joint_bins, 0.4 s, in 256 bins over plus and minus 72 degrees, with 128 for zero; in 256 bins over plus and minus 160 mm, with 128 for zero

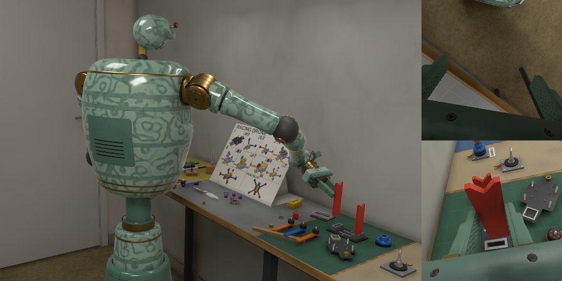R joints 29 68 -57 78 74 -131 0, 265 -684 996, -44 -79 -43, -88 48 2, 34. L joints 8 8 -43 110 65 -140 101, 287 66 906, 0 0 -100, 0 100 0, 110. Torso joints 474. Base. Camera -1321 -902 1483, 89 41 -20, 42 -91 3

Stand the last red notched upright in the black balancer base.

130 121 127 116 120 136 122 57 128 128 128 128 128 128 128 255 128 128 128 128
